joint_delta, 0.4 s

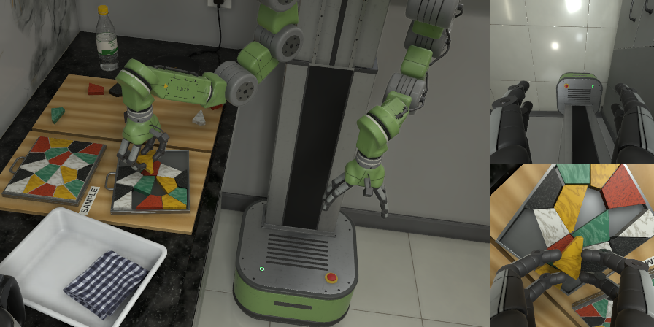R joints 45 -15 59 73 104 165 90, 351 -474 57, -1 0 -100, 86 -52 -1, 25, tips 19 -21 131, 18 20 131, -18 17 131, -18 -17 131. L joints -22 -35 69 78 122 146 -126, 381 77 26, 0 0 -100, 0 -100 0, 126, tips 18 74 147, 18 -74 147, -18 -74 147, -18 74 147. Torso joints 709. Base. Camera 1355 -162 978, -75 -4 -66, -11 99 7

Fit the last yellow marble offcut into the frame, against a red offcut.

R430678333498505499888486t500503498i500496498m500495498r500505498 L500498501501500500500500 B500500500
